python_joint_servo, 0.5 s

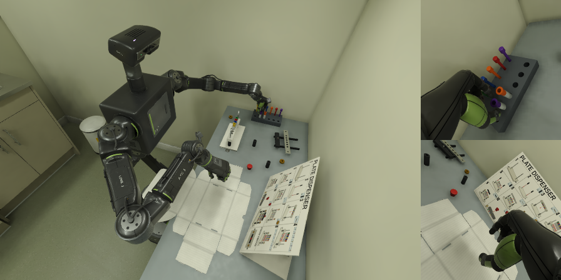R joints 77 48 -79 132 51 -80 64, 414 -104 173, 0 0 -100, 94 33 0, 28, tips 15 17 124, 15 76 125, 6 43 74, -10 40 66, -21 39 59. L joints 35 58 -28 83 29 -82 67, 515 547 82, 0 0 -100, -52 -85 0, 15, tips 15 -26 124, 15 -67 126, 6 -43 74, -10 -40 66, -22 -39 59. Torso joints 425. Base. Camera 525 -574 897, -22 66 -72, 95 32 1
right.servo_j([1.340, 0.833, -1.375, 2.301, 0.894, -1.397, 1.122])
right.gripper.move(0.028)
right.move_thumb(0.015, 0.017, 0.124)
right.move_index(0.015, 0.076, 0.125)
right.move_middle(0.006, 0.043, 0.074)
right.move_ring(-0.010, 0.040, 0.066)
right.move_little(-0.021, 0.039, 0.059)
left.servo_j([0.611, 1.019, -0.484, 1.441, 0.507, -1.431, 1.161])
left.gripper.move(0.015)
left.move_thumb(0.015, -0.026, 0.124)
left.move_index(0.015, -0.067, 0.126)
left.move_middle(0.006, -0.043, 0.074)
left.move_ring(-0.010, -0.040, 0.066)
left.move_little(-0.022, -0.039, 0.059)
torso.move(0.425)
base.move(0.000, 0.000, 0.000)

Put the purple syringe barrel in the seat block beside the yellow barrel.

right.gripper.move(0.027)
right.move_thumb(0.015, 0.016, 0.124)
right.move_index(0.015, 0.077, 0.125)
left.servo_j([0.600, 1.013, -0.487, 1.431, 0.500, -1.415, 1.167])
left.gripper.move(0.003)
left.move_thumb(0.015, -0.033, 0.124)
left.move_index(0.016, -0.056, 0.126)
left.move_middle(0.006, -0.044, 0.074)
left.move_little(-0.021, -0.039, 0.059)
